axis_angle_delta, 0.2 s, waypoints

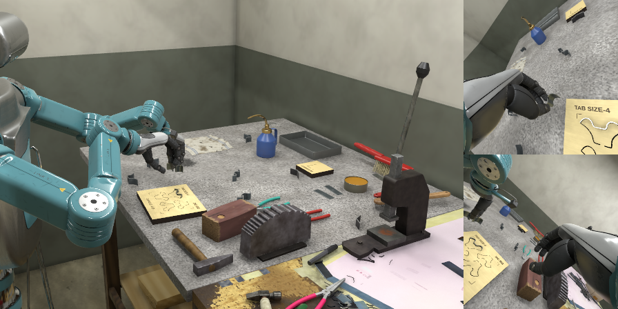R 504 -33 202, 42 20 -88, 82 34 47, 24, tips 15 27 125, 24 67 125, 7 66 125. L 560 253 88, -1 -1 -100, -66 -75 1, 5, tips 15 -36 124, 24 -56 125, 6 -56 125. Base. Camera 366 -1319 717, 23 91 -35, 97 -24 2

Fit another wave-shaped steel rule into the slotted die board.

right position: 0.0 0.0 0.0; rotation: -0.35 -0.86 -0.36 0.1; gripper: 2.3; thumb: 0.0 0.0 0.0; index: 0.0 0.0 0.0; middle: 0.0 -0.1 0.0
left position: -1.5 -3.6 -0.1; rotation: -0.11 0.22 -0.97 14.5; gripper: 0.0; thumb: 0.0 -0.6 -0.2; index: -0.1 0.3 -0.1; middle: 0.0 0.3 -0.1
